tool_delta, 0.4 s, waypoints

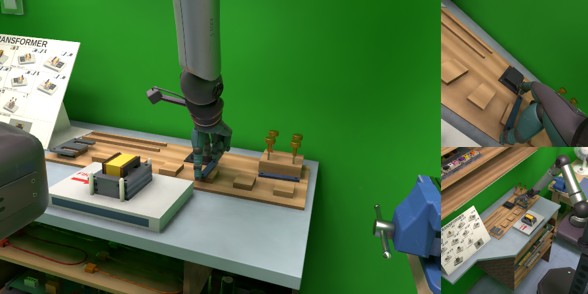R -17 323 757, 0 100 0, 21 0 98, 96, tips 14 -4 124, 22 119 118, 4 113 125, -10 40 66, -21 39 60. Base. Camera 361, 2 34 94, 100 -6 0

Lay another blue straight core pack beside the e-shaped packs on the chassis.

R499500506500499501500t500500500i500500500m500500500r500501500l500500500 B500500500
